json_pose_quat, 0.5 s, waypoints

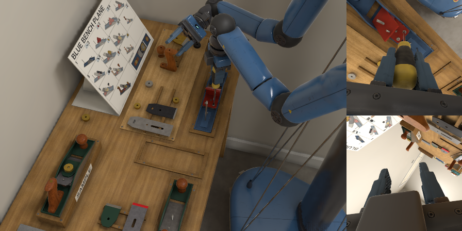R 519 -304 169, 64 73 -25, -66 35 -66, 50. L 366 -163 176, 0 0 -100, -32 95 0, 30. Base. Camera 455 839 1269, 4 -60 -80, -100 -6 0
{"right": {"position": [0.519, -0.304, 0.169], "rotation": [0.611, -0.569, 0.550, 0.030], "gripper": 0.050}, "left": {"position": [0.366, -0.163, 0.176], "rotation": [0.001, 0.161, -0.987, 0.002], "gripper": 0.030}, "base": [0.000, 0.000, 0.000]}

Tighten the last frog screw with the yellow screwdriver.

{"right": {"position": [0.518, -0.303, 0.170], "rotation": [0.612, -0.569, 0.549, 0.030]}, "left": {"position": [0.394, -0.159, 0.190], "rotation": [0.028, 0.323, -0.942, 0.085], "gripper": 0.001}}
